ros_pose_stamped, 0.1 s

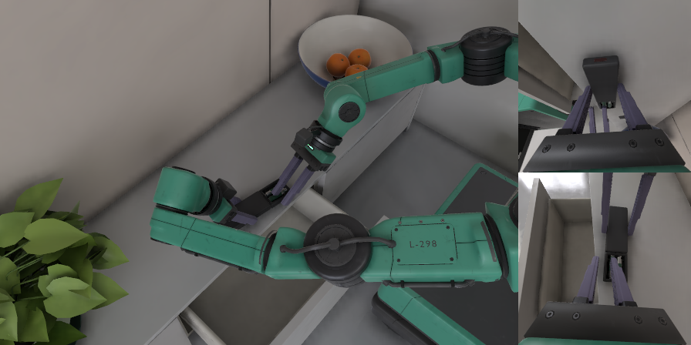R 475 214 291, 11 64 -76, 98 -17 0, 22. L 513 294 281, -9 -52 -85, 99 -17 0, 47. Camera 154 607 1069, 41 -42 -81, -73 -68 -2
right_pose: {position: {x: 0.4746, y: 0.2141, z: 0.2908}, orientation: {x: -0.718, y: -0.603, z: -0.267, w: 0.224}}
right_gripper: {position: 0.0215}
left_pose: {position: {x: 0.5128, y: 0.2941, z: 0.2815}, orientation: {x: 0.735, y: 0.619, z: -0.211, w: 0.178}}
left_gripper: {position: 0.0471}

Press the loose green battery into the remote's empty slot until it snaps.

right_pose: {position: {x: 0.4742, y: 0.2142, z: 0.2858}, orientation: {x: -0.718, y: -0.603, z: -0.267, w: 0.224}}
left_pose: {position: {x: 0.5128, y: 0.2943, z: 0.2816}, orientation: {x: 0.735, y: 0.619, z: -0.211, w: 0.178}}
left_gripper: {position: 0.0371}
